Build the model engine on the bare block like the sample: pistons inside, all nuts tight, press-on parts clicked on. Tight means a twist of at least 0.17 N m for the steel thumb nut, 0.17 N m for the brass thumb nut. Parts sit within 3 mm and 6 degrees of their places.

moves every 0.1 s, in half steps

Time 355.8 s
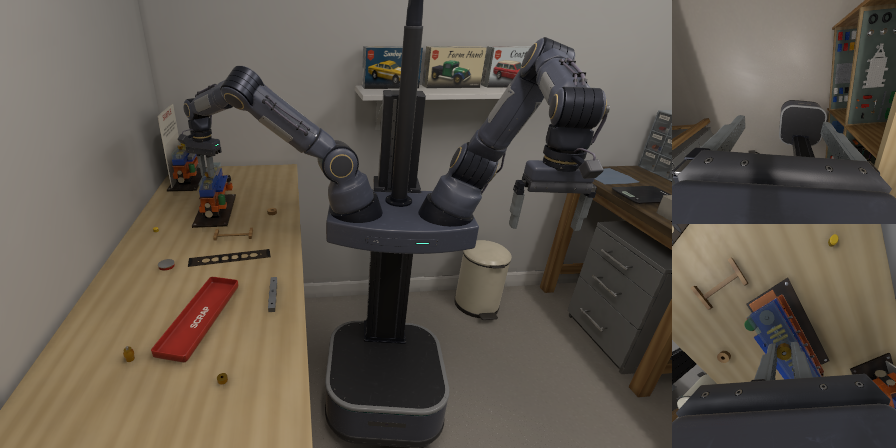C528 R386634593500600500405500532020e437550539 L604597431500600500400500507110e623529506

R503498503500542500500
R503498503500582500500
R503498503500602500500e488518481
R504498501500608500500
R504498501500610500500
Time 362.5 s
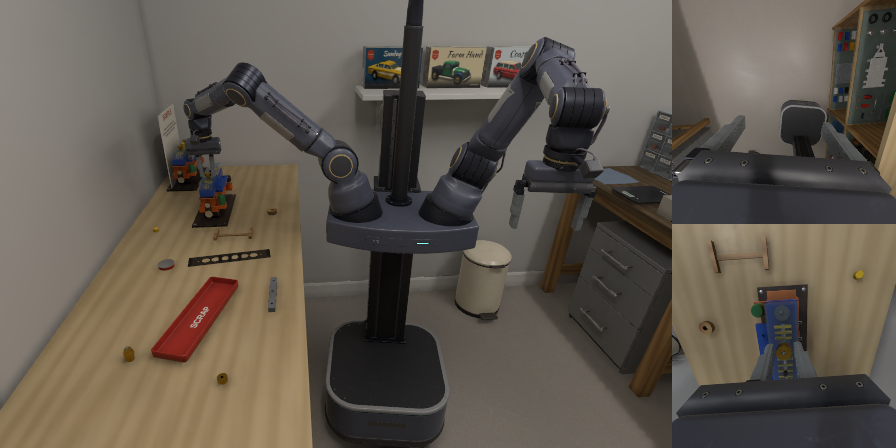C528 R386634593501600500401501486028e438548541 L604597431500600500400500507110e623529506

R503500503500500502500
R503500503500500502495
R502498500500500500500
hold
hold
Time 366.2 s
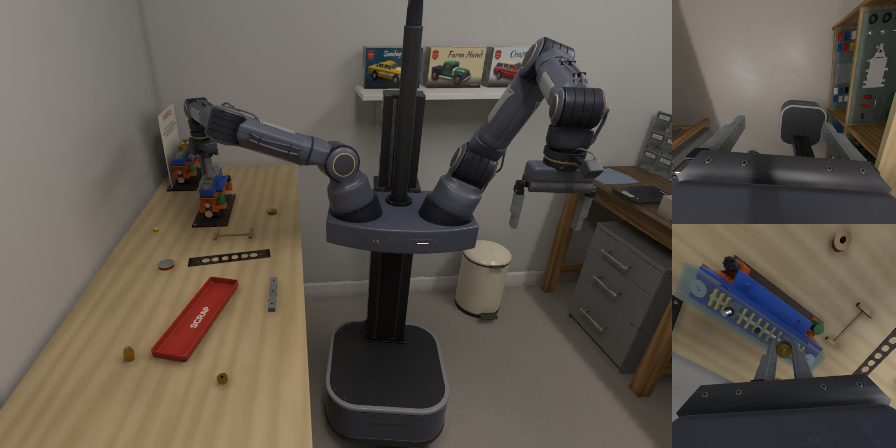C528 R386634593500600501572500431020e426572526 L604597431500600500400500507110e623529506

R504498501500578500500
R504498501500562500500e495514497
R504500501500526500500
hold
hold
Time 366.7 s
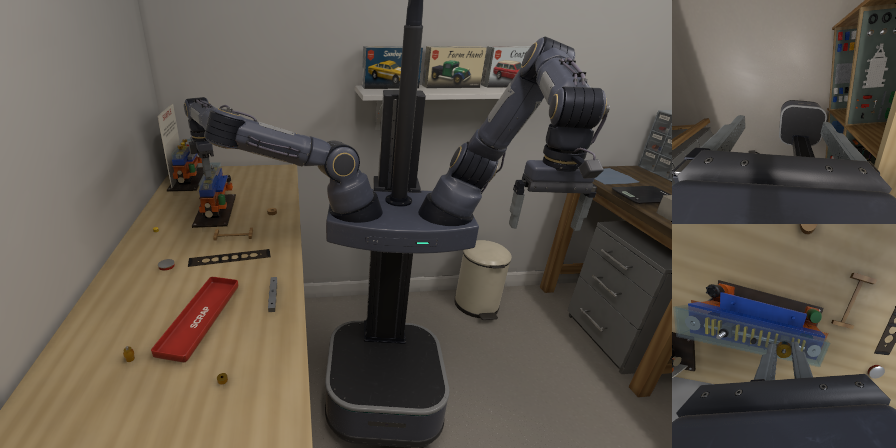C528 R386634593500600500542500409020e425574525 L604597431500600500400500507110e623529506

R504500501498532500500
R504500501500556500500
R504500499500544500500
R502500499500518500504
hold
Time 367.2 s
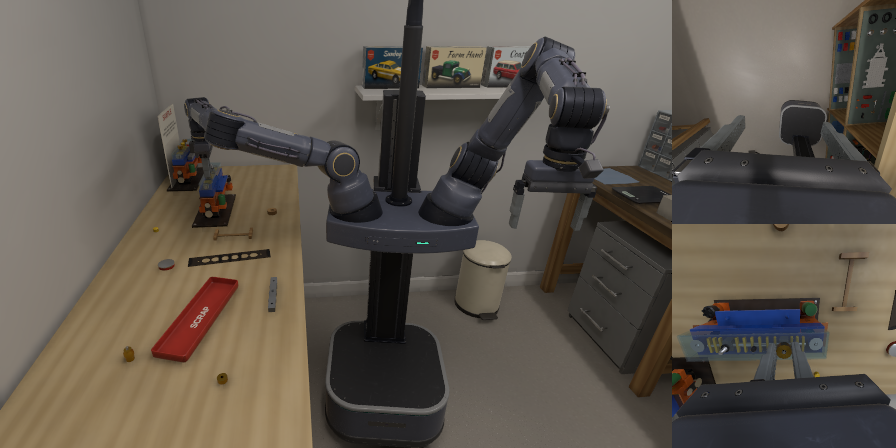C528 R386634593500600501516500401021e425574525 L604597431500600500400500507110e623529506

hold
hold
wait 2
R502498499498498500510
R502498499498498500507
hold
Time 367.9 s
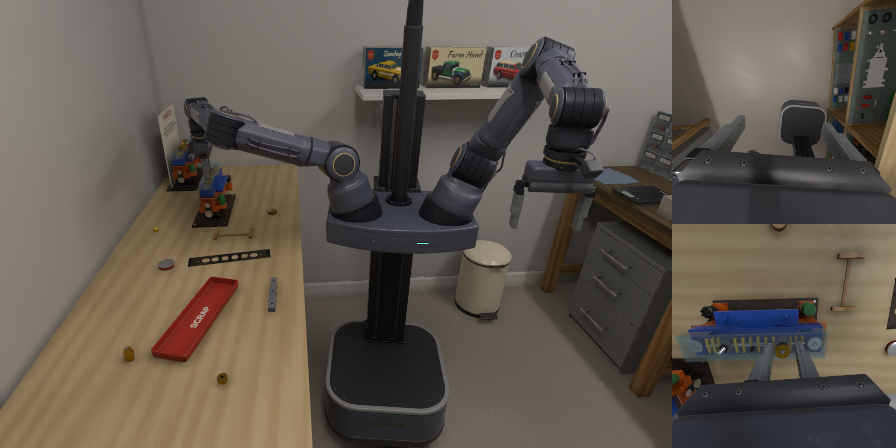C528 R386634593501600500517500401031e425574525 L604597431500600500400500507110e623529506

hold
R503486503e500502500
R504462501
R507448481500496500508
R516448451500486502500
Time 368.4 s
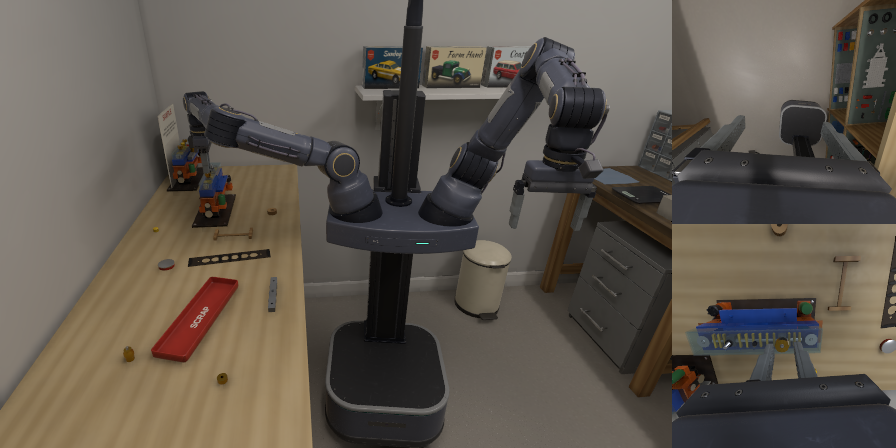C528 R387628591501600500518500402028e426572524 L603597431500600500400500507110e623529506

R526468422500476500500e540468430
R529492406500470500500e545480417
R529512400500468500500e550488414
R531516401500468500500e556488417
R531516399500468500500e559492420
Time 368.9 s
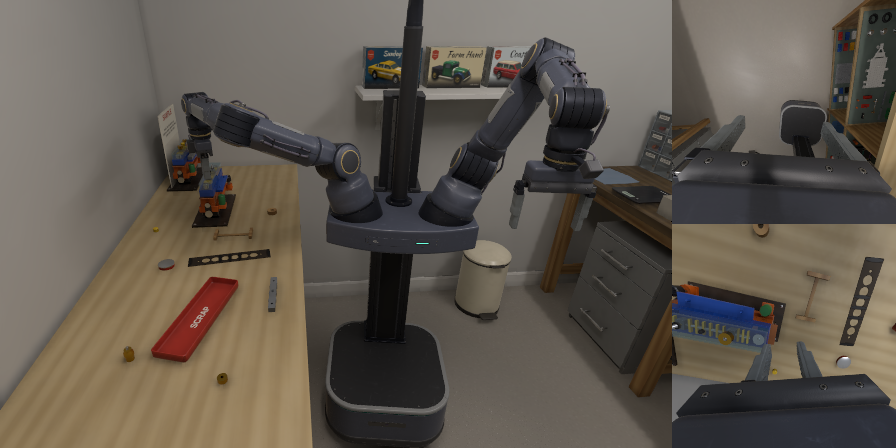C528 R394627567500600500543500409036e439566504 L604597431500600500400500507110e623529506

R532516397500468500500e564494425
R532518395499466498500e569496429
R531518399499468498500e569498437
R532518397498468500500e573502438
R532518395500468500500e576504443
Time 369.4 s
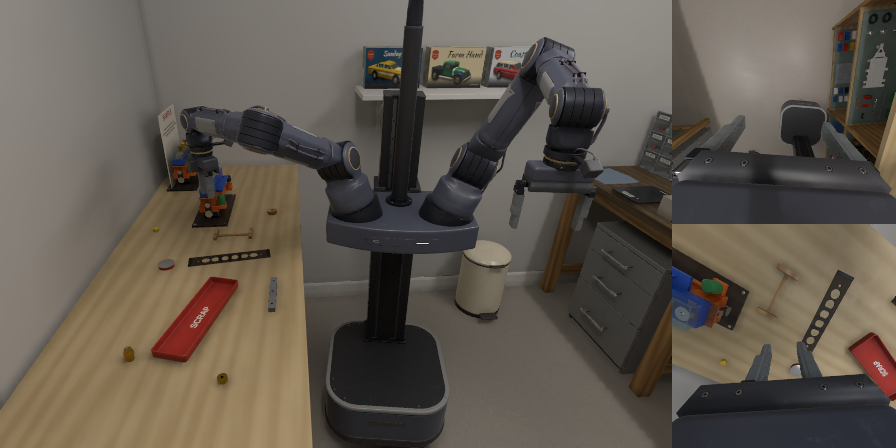C528 R402631539500600500567500426036e458565485 L604597431500600500400500507110e623529506

R531516399500468500500e574506450
R532516397498468500500e575508455
R529516398498468500500
R529518400500468500500
R530518396500468500500e573510471
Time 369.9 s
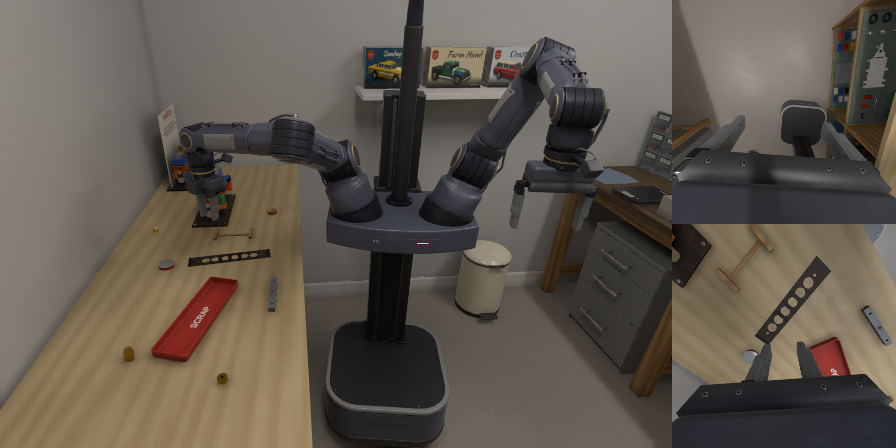C528 R410636512500600501586500449036e478567474 L604597431500600500400500507110e623529506

R531516399498468500500e566514475
R531516399498468500500e561514480
R529516398500468500500e558514483
R530518396500468500500e553514486
R529518398498468500500e546516489
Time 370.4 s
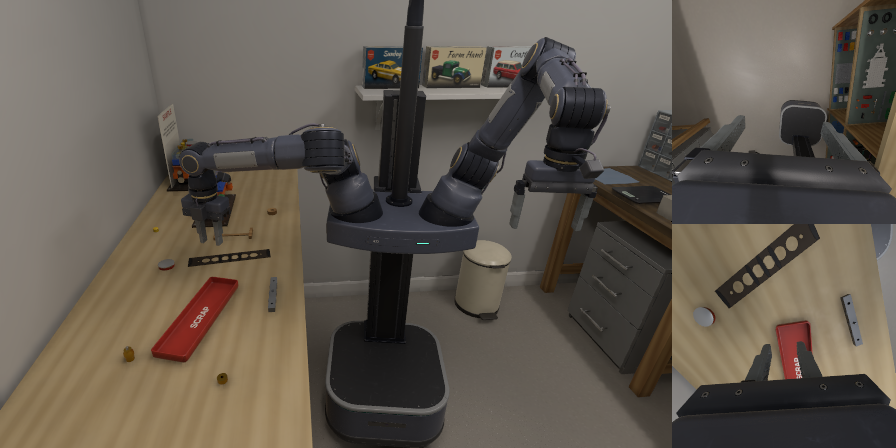C528 R418641484500600501597500477036e494570469 L604597431500600500400500507110e623529506

R529518398498468500500e540518489
R530520396498468500500e535520490
R529520398500470500500e527518492
R529522398500468500500e523524491
R529522400498468500500e516524492
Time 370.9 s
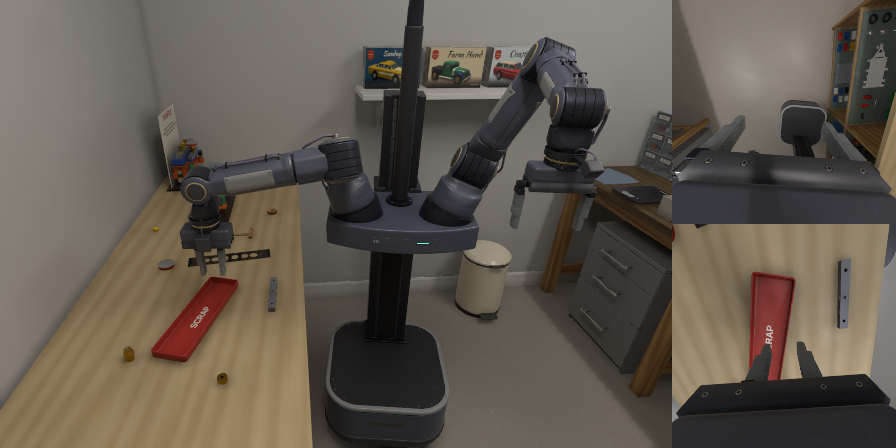C528 R425646459500600501600500502036e502576467 L604597431500600500400500507110e623529506

R529526398498468500500e508526492
R529526398498468500500e504528493
R529524400498468500500e498532491
R529524398498468500500
R529524400498470501500
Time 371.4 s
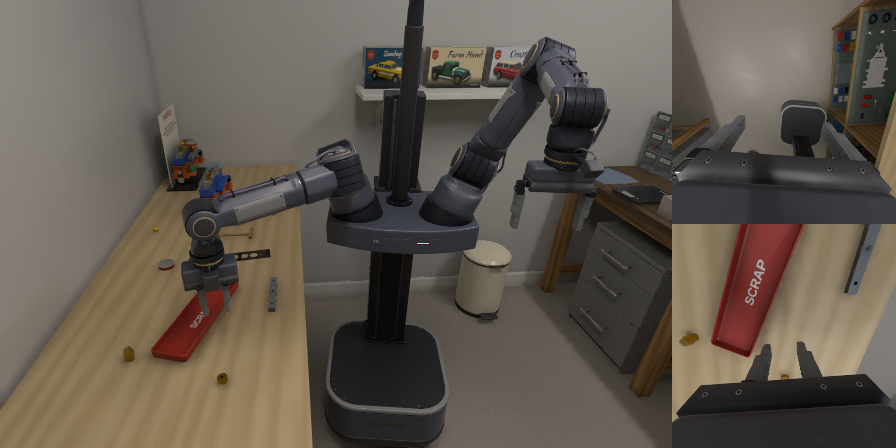C528 R434654429500600501594499534036e503583464 L604597431500600500400500507110e623528507

R529526400500470502500
R527524400500468500500e458546494
R524522413498472500500e452544494
R518516434498480500500e455534499
R512508460498486500500e467522502
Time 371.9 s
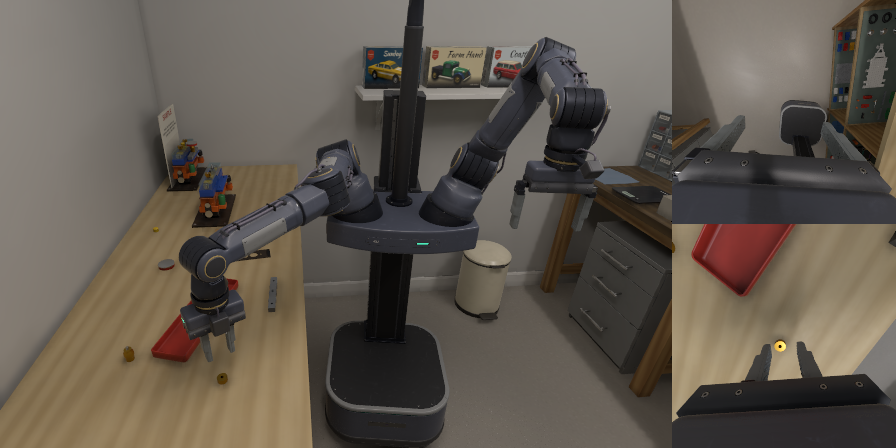C528 R441660405500600501582500557036e493593463 L604597431500600500400500507110e623529507

R504502483e479514501
hold
hold
hold
R498516501
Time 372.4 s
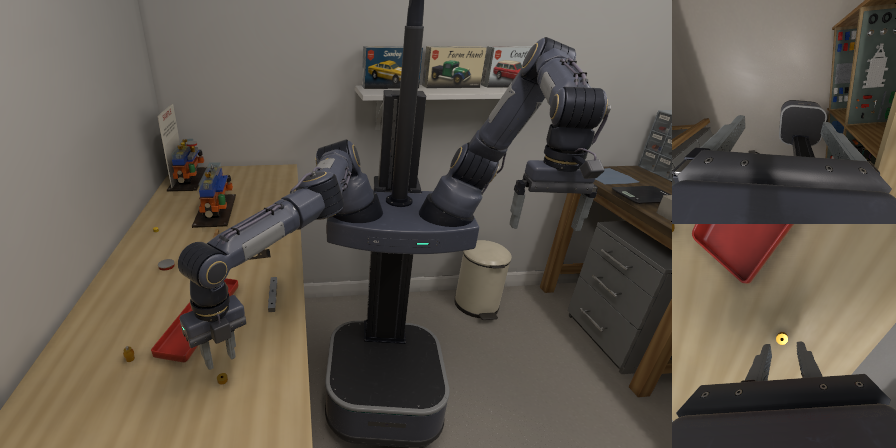C528 R442661402500600500581500559036e491594463 L604597431500600500400500507110e623529507

R496534499
R498546500
R500544498
R500538500
R500532502
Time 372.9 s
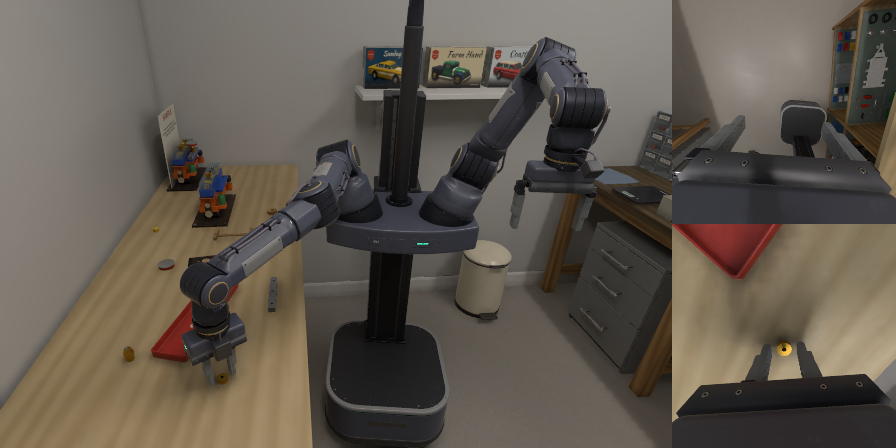C528 R441672402500600500581500559036e489600463 L604597431500600500400500507110e623529507

R500518502
hold
hold
R501498504500500500495
hold
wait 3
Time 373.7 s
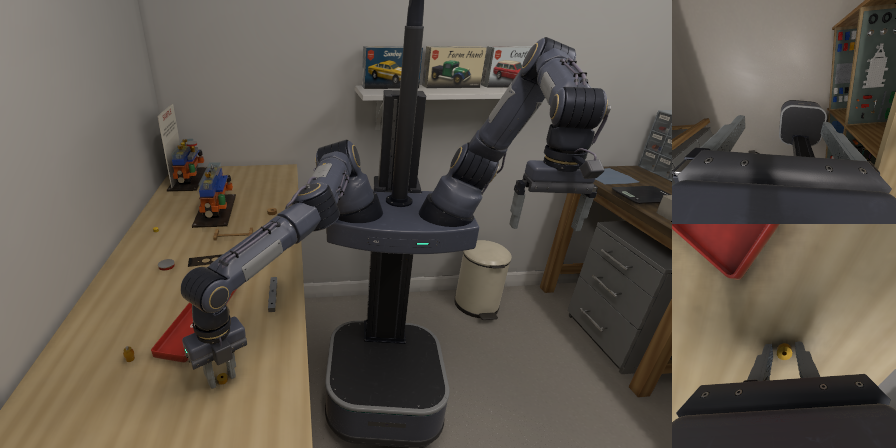C528 R441673402500600500581500559031e488602463 L604597431500600500400500507110e623529507

R501498502498500500495
hold
R501496502500500500495
hold
R500498502500500502495
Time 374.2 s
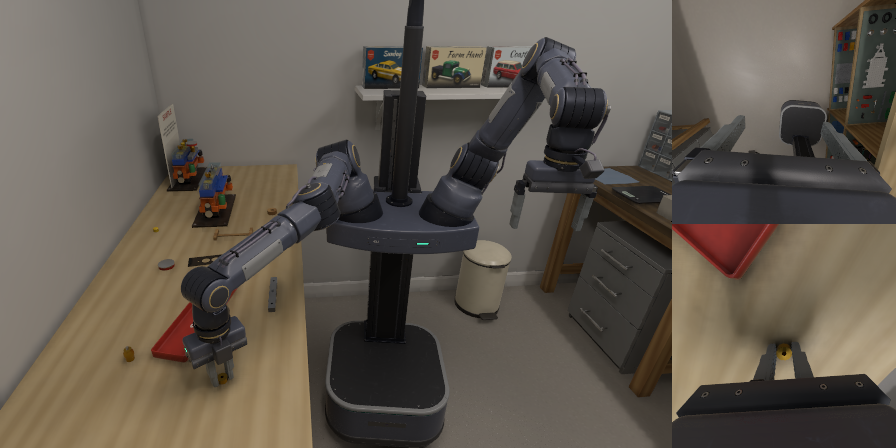C528 R441673402500600500581500559022e489601463 L604597431500600500400500507110e623529507

hold
R501498502500500500500
hold
hold
R496482516500496500500
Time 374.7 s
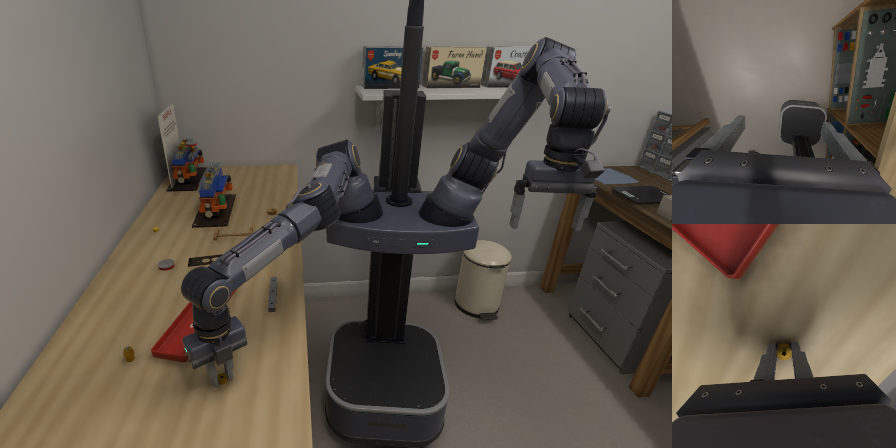C528 R441673402500600500581500559021e489601463 L604597431500600500400500507110e623529507

R491466535500490500500
R484462566500478500500e546462497
R479470594500468500500e552462498
R473474607500464500500
R472474613500462500500
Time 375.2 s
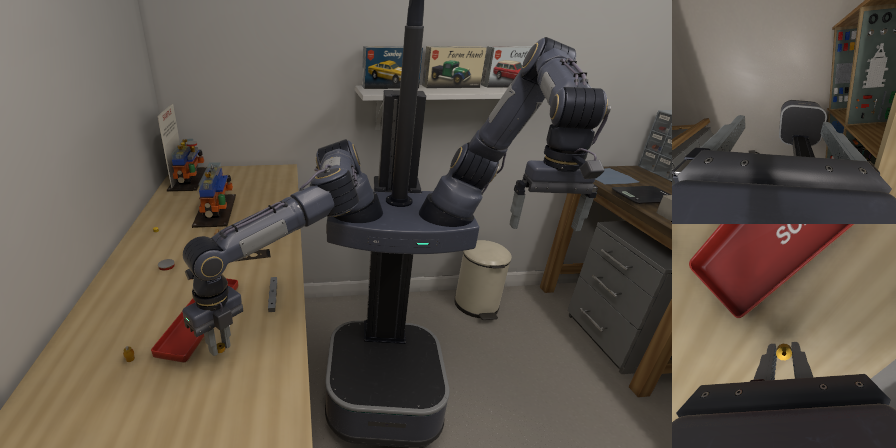C528 R436666420500600499566501575021e500591463 L604597431500600500400500507110e623529507

R472474611502460500500
R472474613502460500500e510460509
R472474613502462500500
R471474608502462500500
R471474608502462500500e482458514
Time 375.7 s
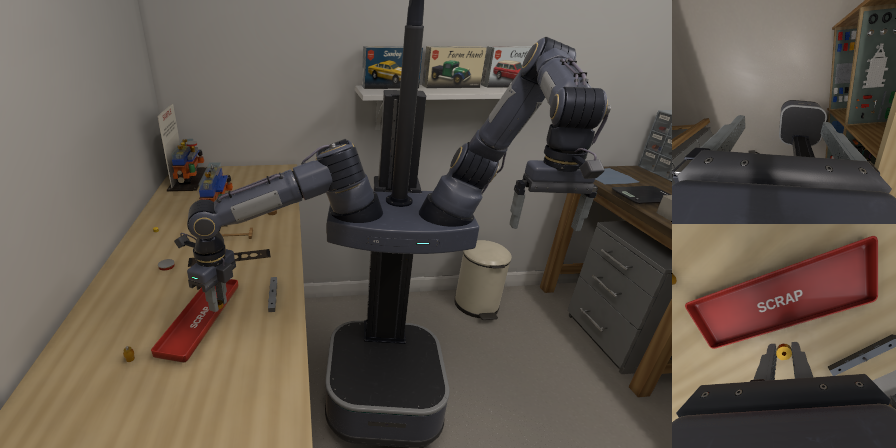C528 R429659448500600500537501593021e502578466 L604597431500600500400500507110e623529506

R470474612500462500500e478460515
R471474608500462500500e471462516
R471474610502460500500e465460518
R471474610502460500500e462460521
R472474611500462500500e456460526
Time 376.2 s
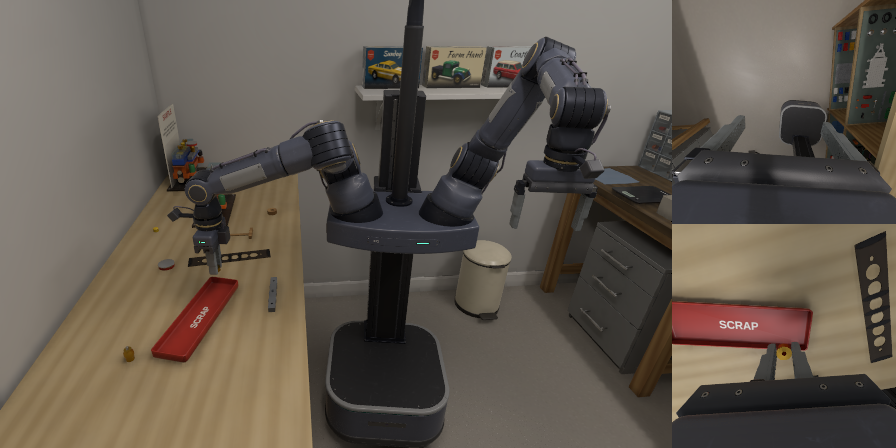C528 R421653476500600500502500600021e494567471 L604597431500600500400500507110e623529506

R473474609500462500500e452460529
R473474609502462500500e449460533
R473474609502462500500e446462536
R473474609500462500500e445464540
R472474611500462500500e441466545
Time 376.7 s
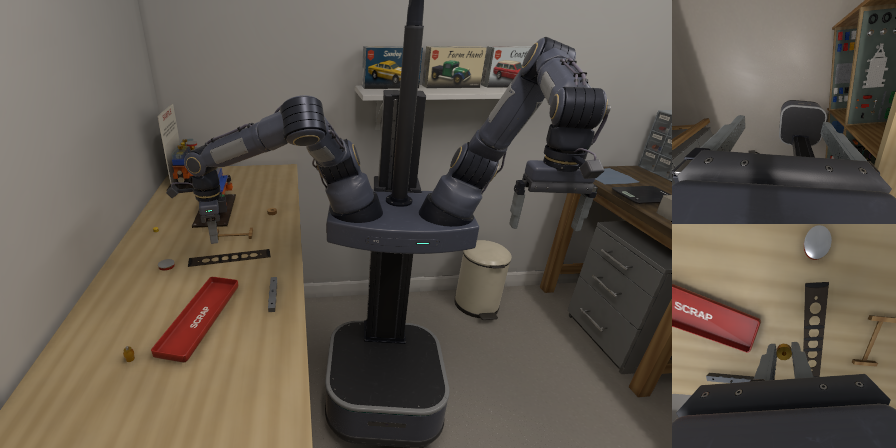C528 R414647505500600499469501595021e480556480 L604597431500600500400500507110e623529506

R471474610502462500500e442466551
R472474611502460500500e443468556
R473474609500460500500e444470560
R473474609500462500500e445474563
R472472611500462500500e446476567
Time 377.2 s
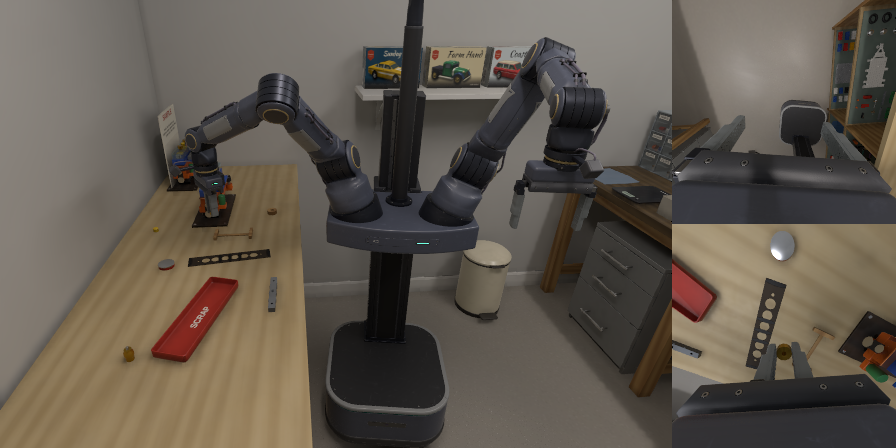C528 R406640533500600500438501579021e465547495 L604597431500600500400500507110e623529506

R472472611500462500500e450480570
R473474609502462500500e452484568
R473474609502462500500e454490571
R473474607500462502500e456496569
R473476609500462502500e456502567
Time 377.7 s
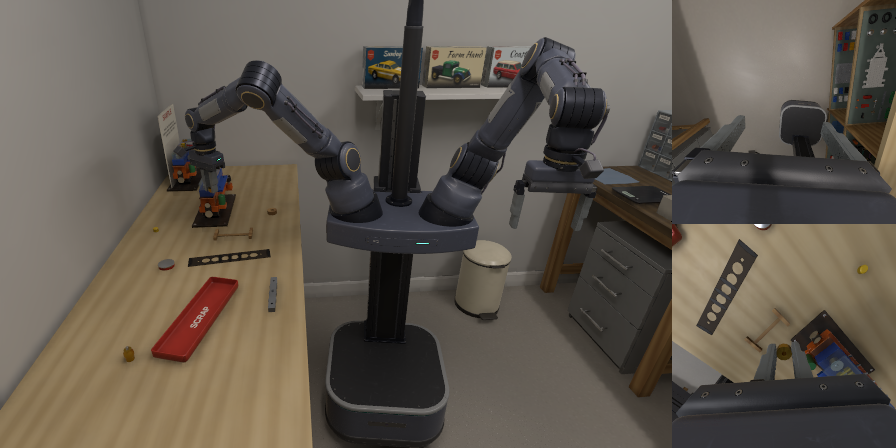C528 R398634561501600500415501553021e452544514 L604597431500600500400500507110e623529506

R473474609500462500500e454508567
R473474609500462500500e453516565
R475476609500462502500e453524565
R474482613501462502500
R474486611502462500500
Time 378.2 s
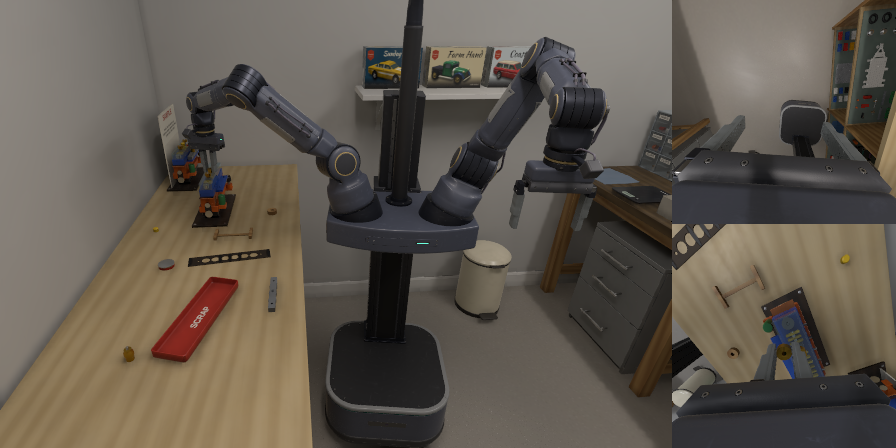C528 R390628589500600500402500520021e439549532 L604597431500600500400500507110e623529506

R472488613500462500500
R475490607500464502500
R481492592500470502500e470542571
R488494565500478502500
R494496533
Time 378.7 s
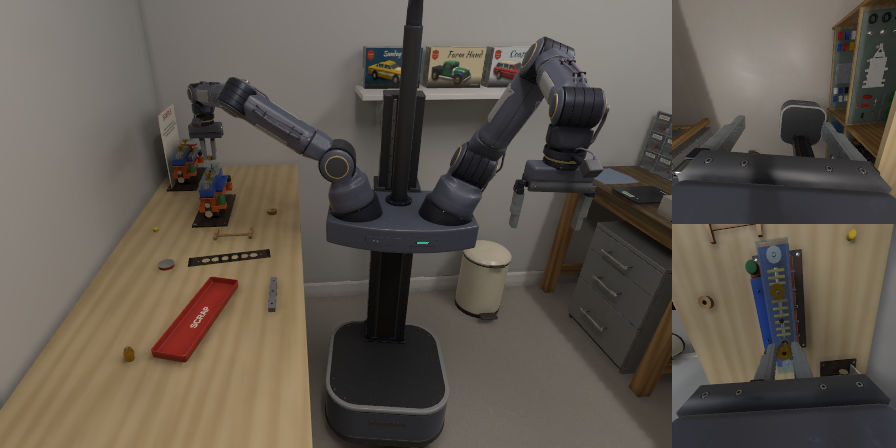C528 R384626612501600500400501492021e430559551 L604597431500600500400500507110e623529506

R500498510502496500500
R502498500502500500500
hold
R504500501
R504514501
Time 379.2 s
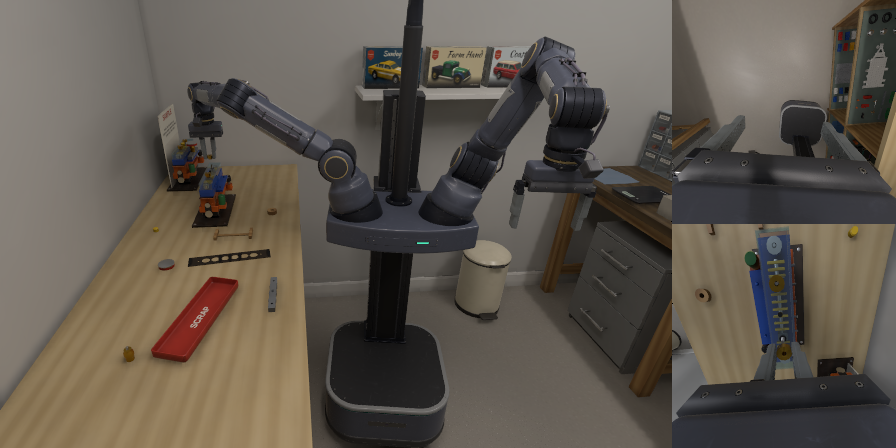C528 R384626615500600500401500489021e429560552 L604597431500600500400500507110e623529506

R506526500
R505528497
R502520499
R502510500
hold
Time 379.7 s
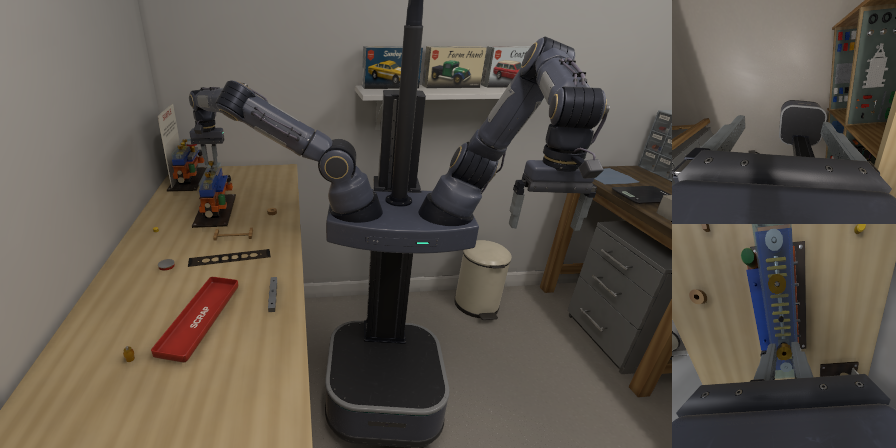C528 R384632614500600500401500489021e429561551 L604597431500600500400500507110e623529506

hold
hold
hold
R504498501
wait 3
R504506501500500500504
R504514501500508500500
R504512499500546500500
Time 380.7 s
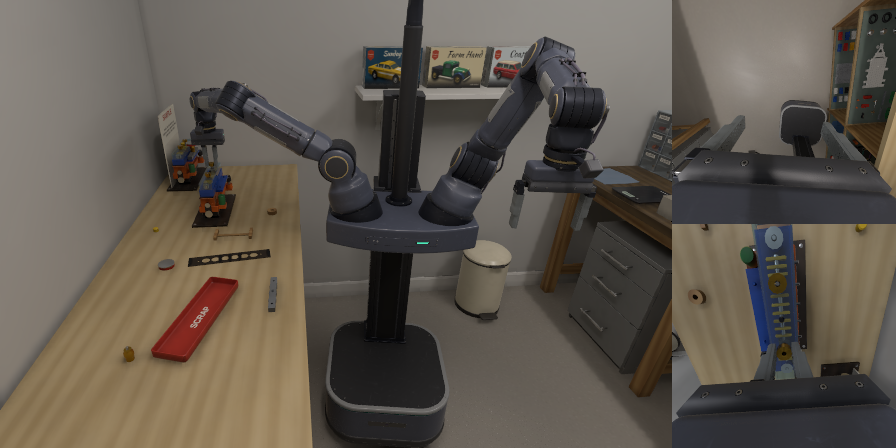C528 R384633614500600500400500491021e428561551 L604597431500600500400500507110e623529506

R504504501500586500500e490518491
R506498501500608500500
R506498501498616500500
R508498502498616500500e490520491
R508498500500616498500e488524491
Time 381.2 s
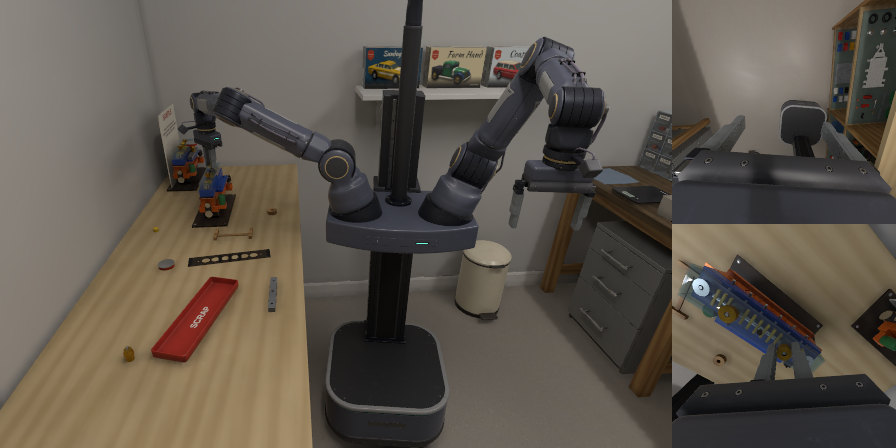C528 R384634615499600500432499573021e426565549 L603597431500600500400500507110e623529506

R509498498499614498500e490522491
R507498498498614500500e491518494
R507498498498616500504
R507498498498614500500
R507498496498614500500e491520494
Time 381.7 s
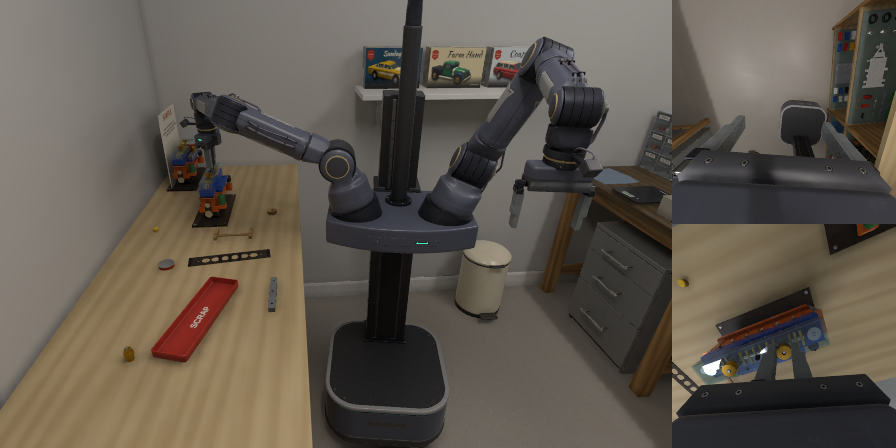C528 R384634615499600501528499596020e424569547 L603597431500600500400500507110e623529506

R507498496498616500500
R507498496499614498500
R507498496498612500500e491522496
R507498496498616500500
R505498495498614500500
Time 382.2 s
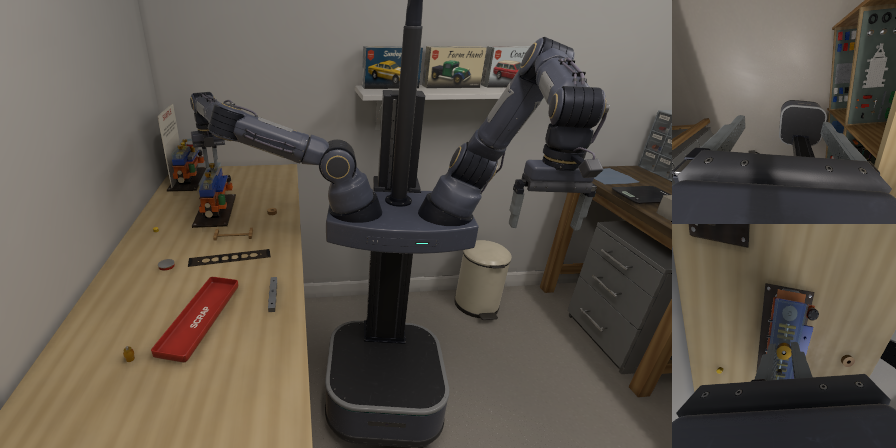C528 R384634615499600501597500525019e422575546 L604597431500600500400500507110e623529506

R505498495498614500500e494514499
R505498495498616500500
R505498495498616501500e494516499
R505498495498616501500
R505498495498616501500e497514497
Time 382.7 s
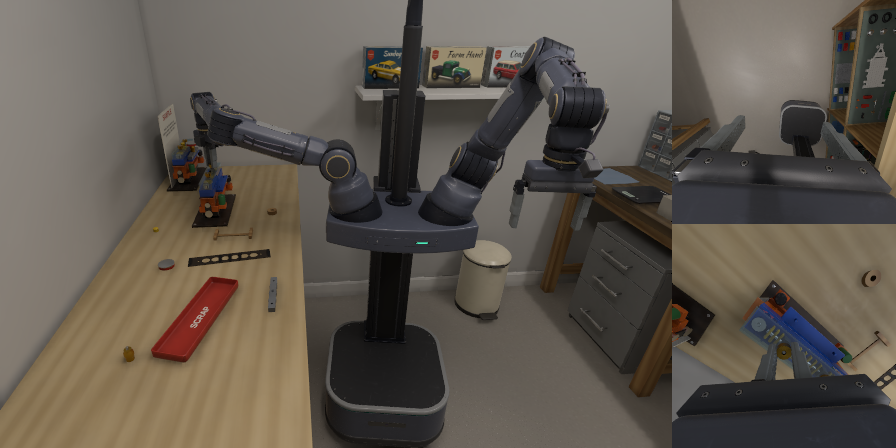C528 R384634615500600501579501438019e421578546 L604597431500600500400500507110e623529506

R505498495498616500500
R505498495498614500500e496514499
R503498495498616500500
R503498497498616500500e496516501
R503498497500616500500
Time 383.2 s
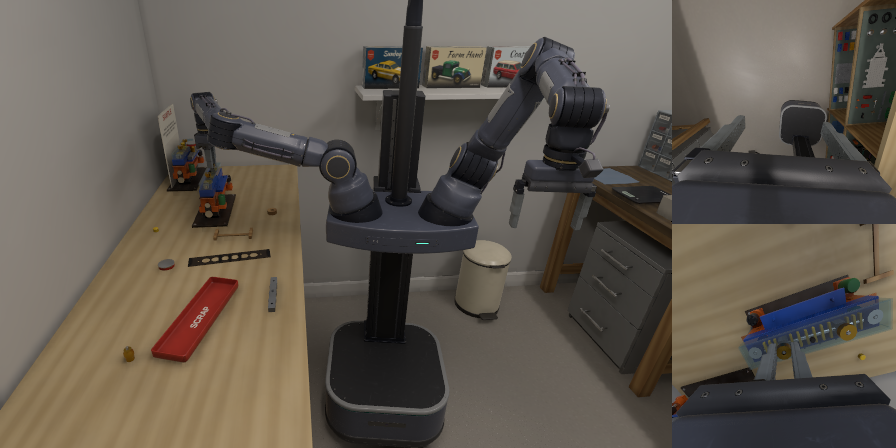C528 R384634615500600501477501403019e420581545 L604597431500600500400500507110e623529506

R505498497500614500500e496512499
R505498497500606500500
R505496497498568500500
hold
hold
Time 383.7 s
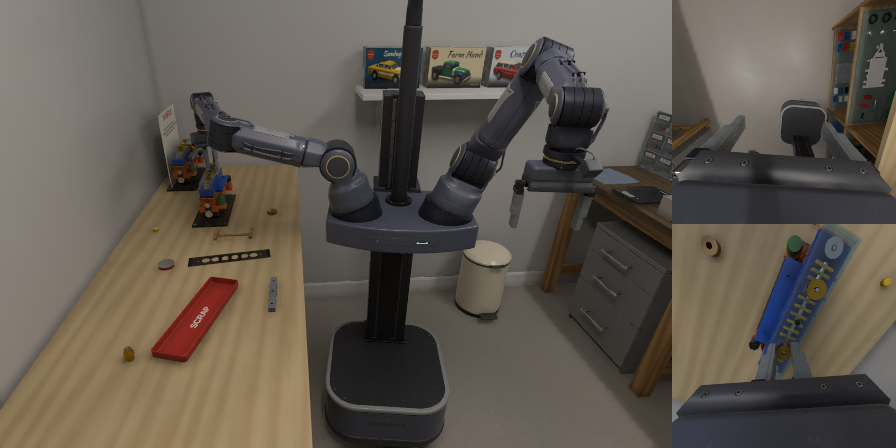C528 R384634615500600501419501442019e420583545 L604597431500600500400500507110e623529506

hold
R505498497500502500510
R505498497500502500508
R505498497498500500500
hold
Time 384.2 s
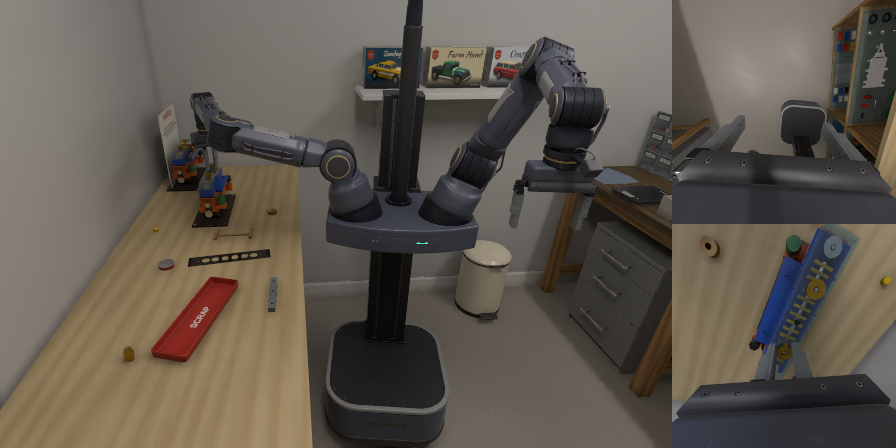C528 R384634615500600500418500442028e420583545 L604597431500600500400500507110e623529506

hold
hold
R501498502
R501498504
R501498504500476500500e500504502
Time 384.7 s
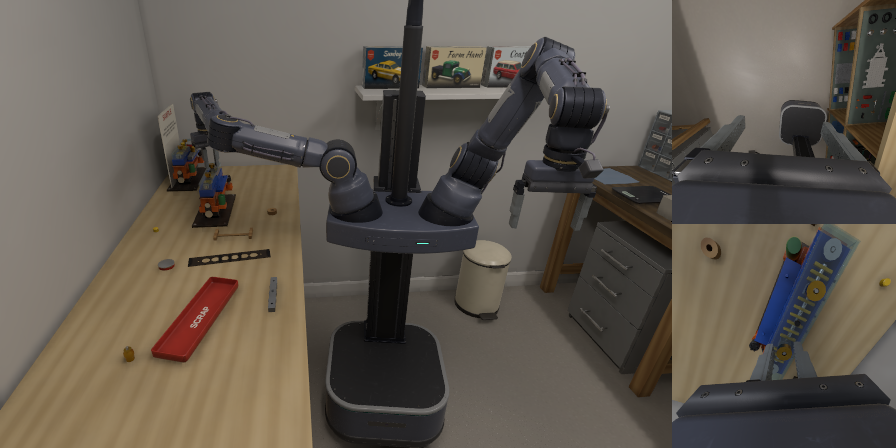C528 R384634615500600500418500442027e420583545 L604597431500600500400500507110e623529506

R501498502500434500500
R502498500500404500500e502492499
R502498500500392500500
R504498501500390500500e500496500
R504498501498392500500
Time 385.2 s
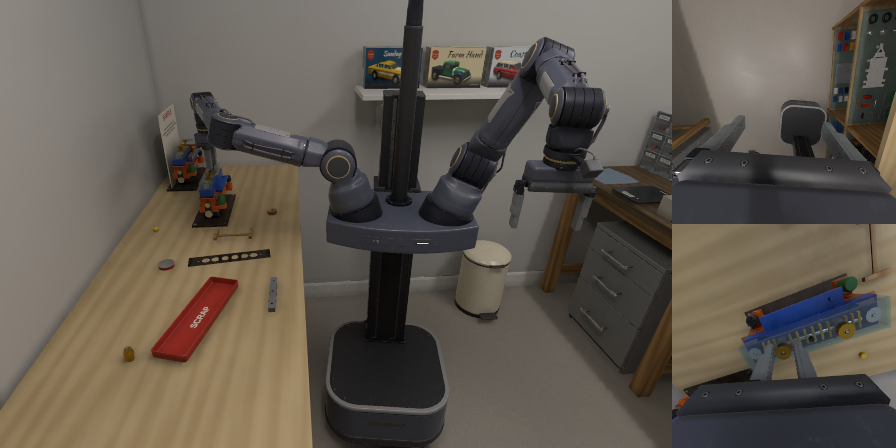C528 R384634615500600501494501400027e420581545 L604597431500600500400500507110e623529506

R502500500498392500500
R501498502500392502500e504488501
R501498502500392502500
R504498501500392500500
R504498501500392500500e504488501
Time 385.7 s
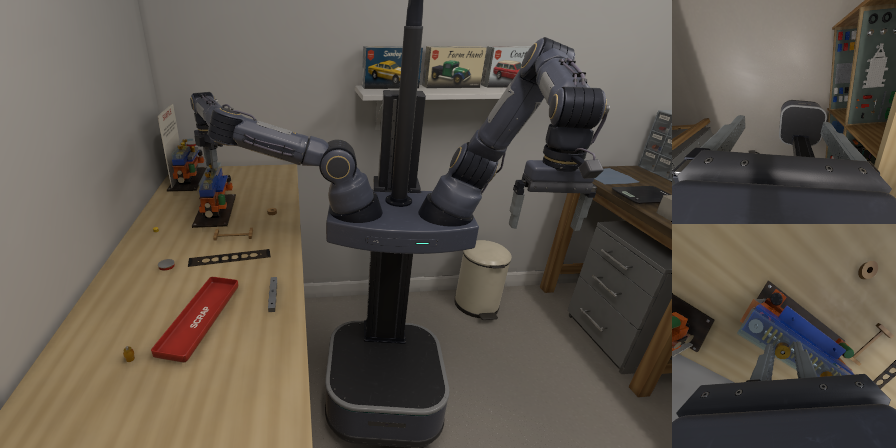C528 R384634615500600500580500440027e421578546 L604597431500600500400500507110e623529506

R502498500500392500500
R502498500500394500500e501492502
R501498502500392500500
R503500503500392500500
R502498500500390500500e505486503
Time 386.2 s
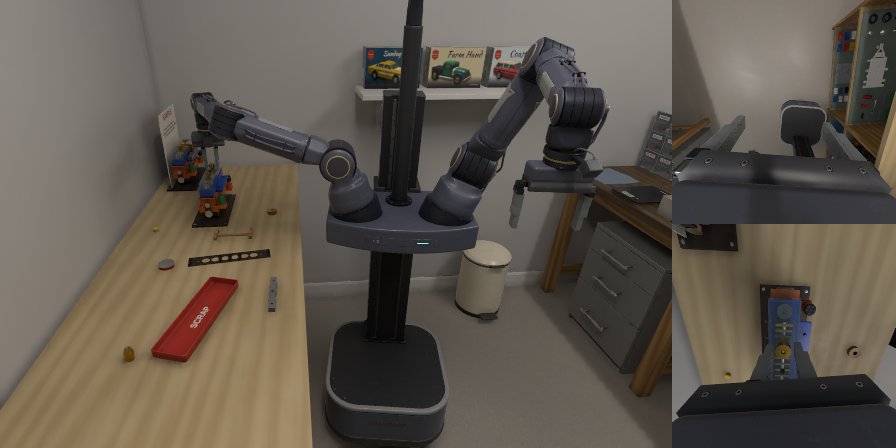C528 R384634615500600500595500533027e422575546 L604597431500600500400500507110e623529506

R502496500500392500500
R502498500500392500500
R503498503500392500500e505486503
R503498503500392500500
R501500502500394500500
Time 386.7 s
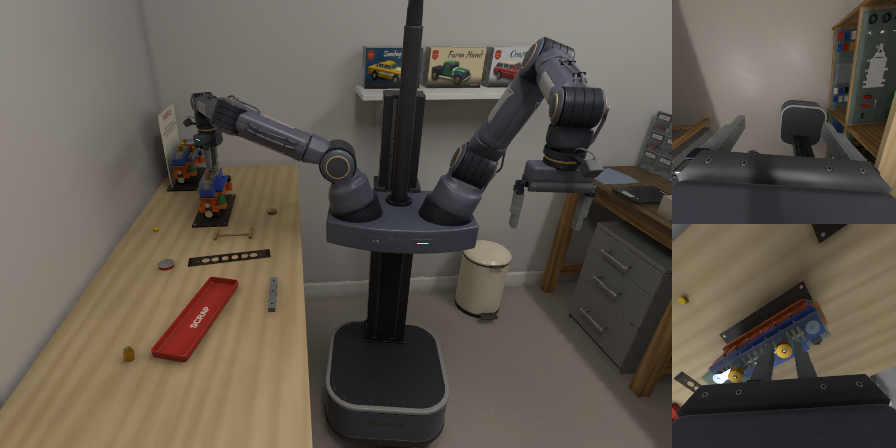C528 R384634615500600500525500597027e424571547 L604597431500600500400500507110e623529506

R502498500500394500500e505486503
R502498500500392500500
R502498500500392500500
R504498501500394500500e507486506
R504498501500392500500
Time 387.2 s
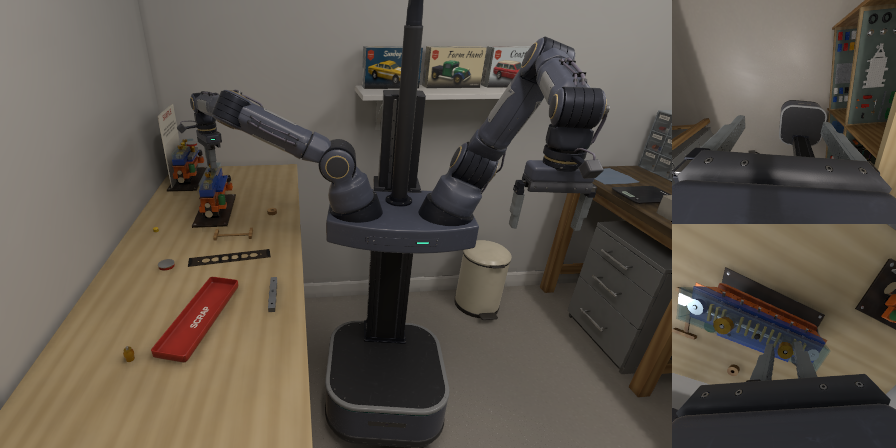C528 R384634615500600500435500576027e426566549 L604597431500600500400500507110e623529506

R503498503500390500500
R501498502500390500500e508486508
R502498500500416500500
R502498500500456500500
hold
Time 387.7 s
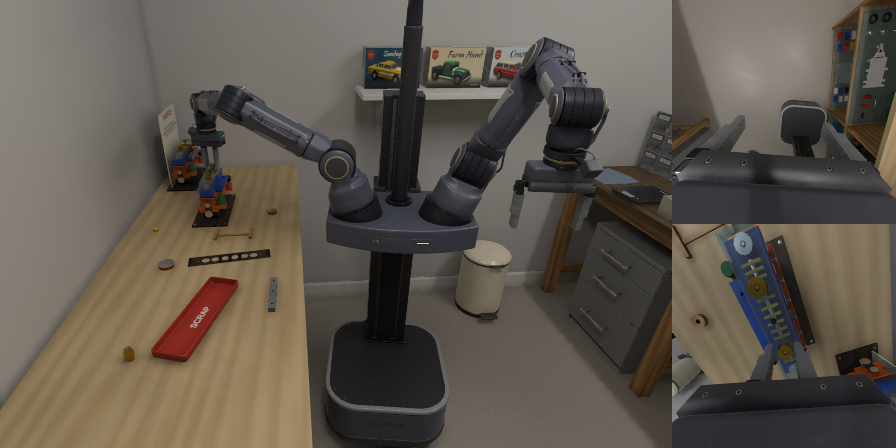C528 R384634615500600500401500517027e427563551 L604597431500600500400500507110e623529506

hold
R502500500500500500495
hold
hold
R502498500500500500495
hold
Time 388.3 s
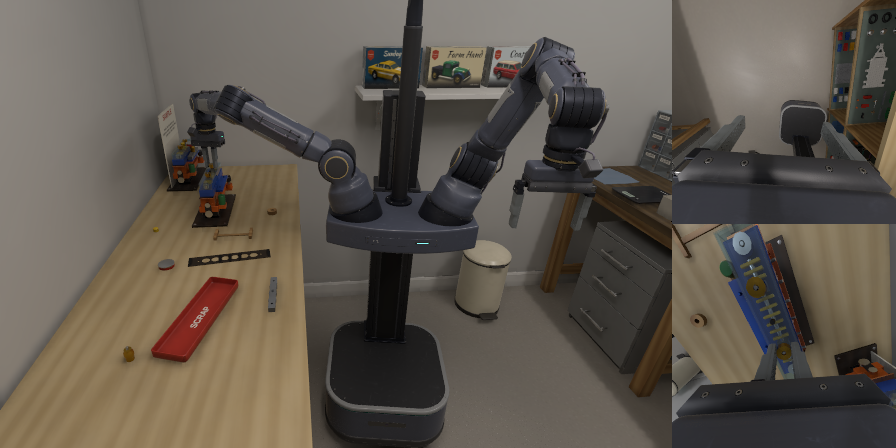C528 R384634615500600500401500517020e427564551 L604597431500600500400500507110e623529506

R506498501500500500495
hold
R506498501500500500495
R506498501500526500500
R506498501500570500500
R506498501500602500500e490518491
R506498501500612500500
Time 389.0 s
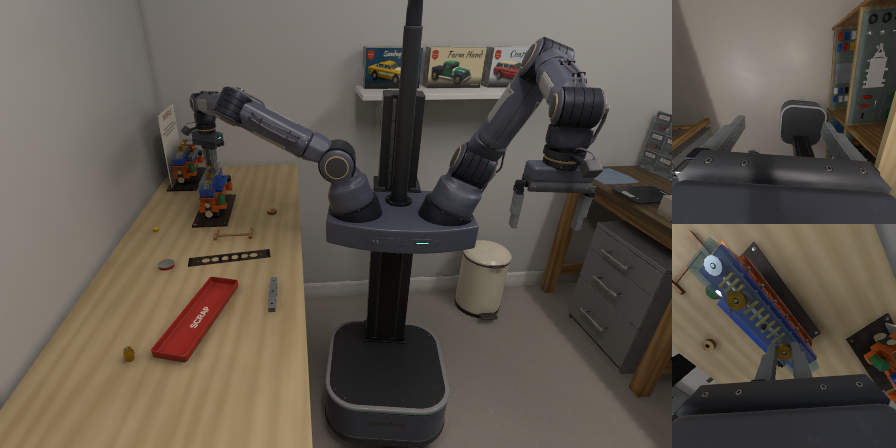C528 R384634615500600500417500556020e426565550 L604597431500600500400500507110e623529506

R506498500500616500500
R506498500500616500500e490520491
R506498500500616500500
R506498500500618500500
R506498500500618500500e491520494
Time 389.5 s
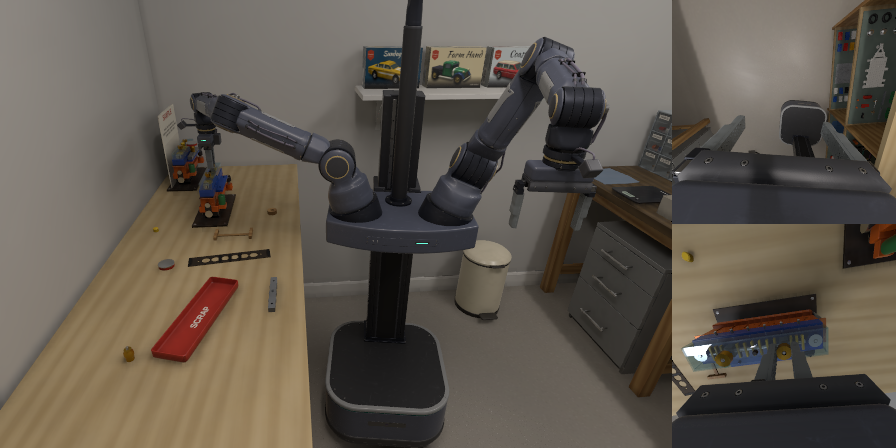C528 R384634615499600501506499600020e424569548 L603597431500600500400500507110e623529506

R506498500498616500500
R507496498498616500500
R507496498498616500500e491520496
R507496498498616500500
R507496498498618500500
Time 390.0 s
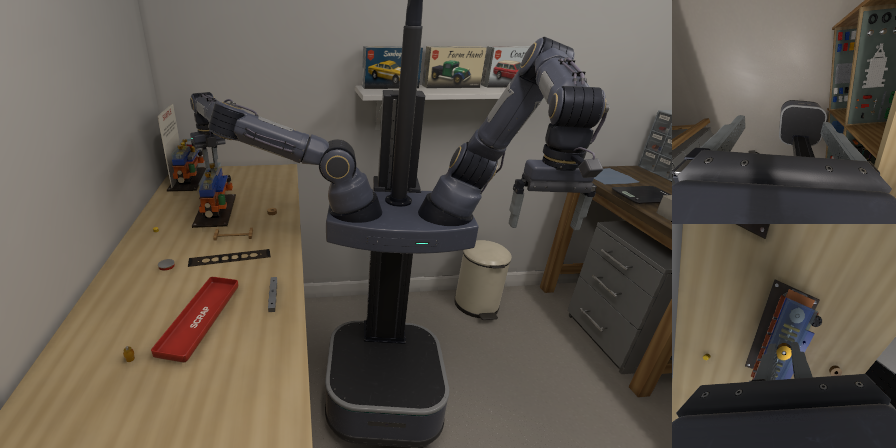C528 R384634615500600501589500546020e422574546 L603597431500600500400500507110e623529506

R507496498498618500500e494518499
R505496497498618500500
R505496497498618500500
R505496497500614500500e495514497
R505496497500614500500
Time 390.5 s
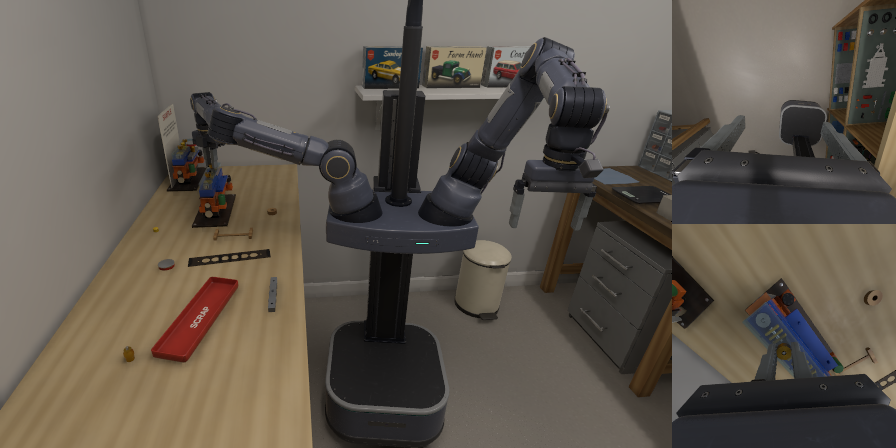C528 R384634615500600501584500446020e421578546 L604597431500600500400500507110e623529506

R505496497500618500500e494516499
R505496497500618500500
R502496499500618502500e496514499
R502496499500618502500
R502496499500618500500e496514499
